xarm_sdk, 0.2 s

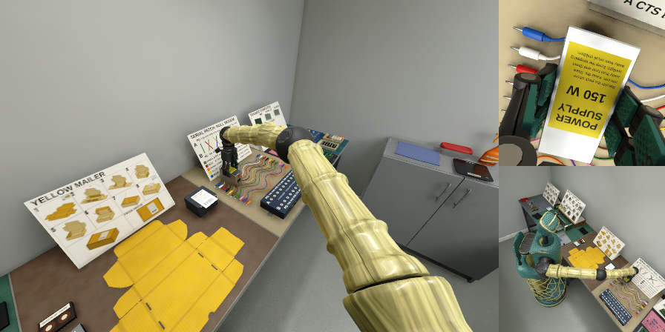R 1011 -57 82, 0 1 -100, 69 -72 -1, 58. Base. Head -10 35. Camera 137 -16 726, 81 -14 -57, -17 -98 0
arm.set_servo_cartesian([1011.3, -56.6, 81.7, -179.7, -0.1, 43.8])
arm.set_gripper_position(437)
base.move(0.0, 0.0, 0.0)
head.move(-10.0, 35.1)

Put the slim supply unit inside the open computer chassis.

arm.set_servo_cartesian([1011.8, -56.9, 100.3, -179.8, 0.0, 43.8])
arm.set_gripper_position(363)
base.move(0.1, 0.0, 0.0)
head.move(-9.9, 35.0)
